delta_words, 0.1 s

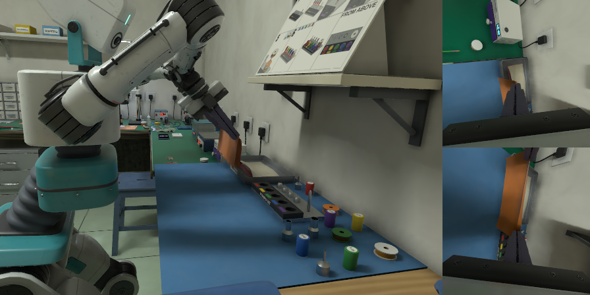R 47 156 908, 64 75 17, 72 -66 20, 2. L -3 155 1095, 64 75 17, 72 -66 20, 2. Base. Camera 326, 1 21 98, 100 -4 0

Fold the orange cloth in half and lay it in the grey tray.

R right 15 up 2 away 21 tipaway 2 cw 2 tipright 5 open 1 L right 21 up 1 away 24 tipaway 2 cw 2 tipright 5 open 1 B500500500
